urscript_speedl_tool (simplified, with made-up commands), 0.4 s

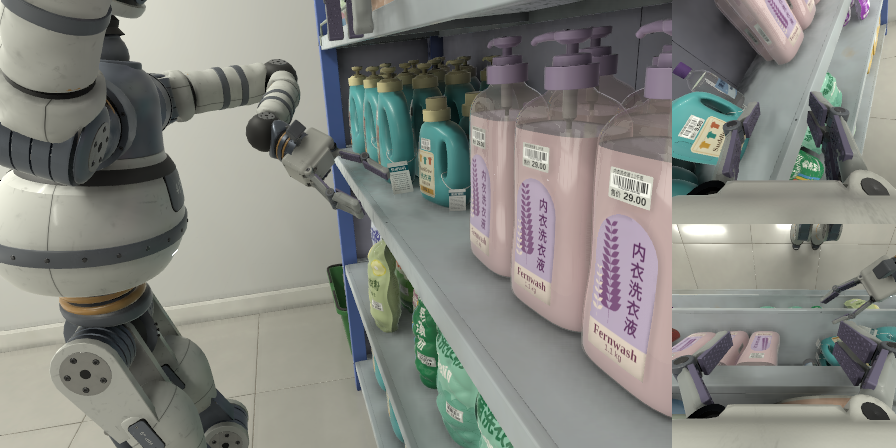R 23 -18 621, 0 100 0, -12 0 99, 120. L 28 204 770, 73 38 -57, -67 58 -47, 62. Camera 1111, -3 32 95, 99 10 0

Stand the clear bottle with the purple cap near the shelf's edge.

right: speedl(in_tool([0.000, 0.000, 0.000, 0.00, 0.00, 0.00]), a=5)
right: rq_move(0)
left: speedl(in_tool([0.060, -0.103, 0.057, 0.52, 0.03, -0.47]), a=5)
left: rq_move(124)
